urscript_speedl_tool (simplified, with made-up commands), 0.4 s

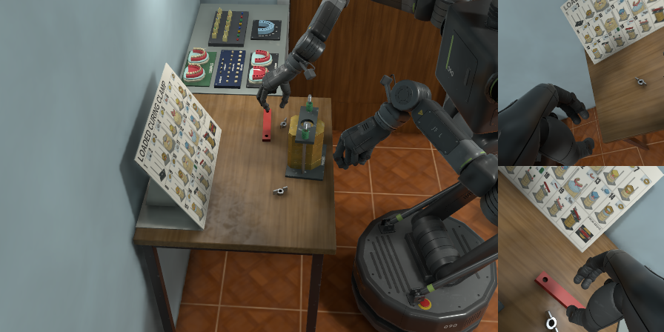R 51 1120 1412, -2 100 -1, -99 -2 -12, 32, tips 15 23 124, 24 71 125, 7 70 125, -10 40 66, -21 39 59. L 231 967 993, 0 100 0, 99 0 15, 28, tips 14 -26 124, 24 -68 126, 6 -68 125, -10 -41 66, -22 -39 59. Base. Camera 1219, -2 70 71, 100 3 0

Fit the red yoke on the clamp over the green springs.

right: speedl(in_tool([-0.044, 0.036, 0.130, -0.01, -0.01, 0.35]), a=5)
right: rq_move(169)
right: set_thumb([0.000, 0.000, 0.000])
right: set_index([0.000, 0.000, 0.000])
right: set_middle([0.000, 0.000, 0.000])
right: set_ring([0.000, 0.000, 0.000])
right: set_little([0.000, 0.000, 0.000])
left: speedl(in_tool([0.000, -0.001, 0.000, 0.00, 0.00, 0.00]), a=5)
left: rq_move(182)
left: set_thumb([0.000, 0.000, 0.000])
left: set_index([0.000, 0.000, 0.000])
left: set_middle([0.000, 0.000, 0.000])
left: set_ring([0.000, 0.000, 0.000])
left: set_little([0.000, 0.000, 0.000])
set_base([0.000, 0.000, 0.000])
